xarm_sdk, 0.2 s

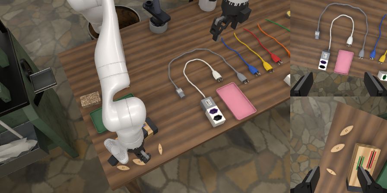R 535 -552 1001, -1 1 -100, -99 -12 1, 66. L 454 -74 1203, 0 0 -100, 0 100 0, 85. Camera 778 -645 1819, -42 27 -87, 62 78 -5
right.set_servo_cartesian([535.3, -551.8, 1001.3, 179.7, 0.5, -83.0])
right.set_gripper_position(660)
left.set_servo_cartesian([453.9, -73.9, 1203.0, -180.0, 0.0, 180.0])
left.set_gripper_position(850)

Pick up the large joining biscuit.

right.set_servo_cartesian([539.4, -553.5, 970.3, 179.9, 0.0, -69.0])
left.set_servo_cartesian([453.8, -73.9, 1203.0, -180.0, 0.0, 180.0])
